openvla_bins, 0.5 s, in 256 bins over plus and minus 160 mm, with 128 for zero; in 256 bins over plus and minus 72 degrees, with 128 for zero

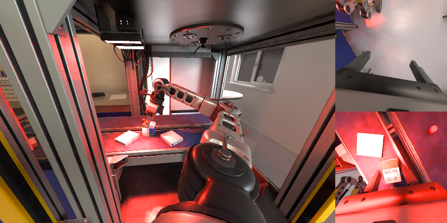R -97 59 588, -33 86 39, 19 -35 92, 58. L -406 281 -358, 0 93 36, -34 34 -88, 110. Base. Head -70 21. Camera 1242, 0 -93 -36

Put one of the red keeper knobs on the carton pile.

115 94 145 132 124 150 134 128 128 128 128 128 128 255 128 128 128 128 128
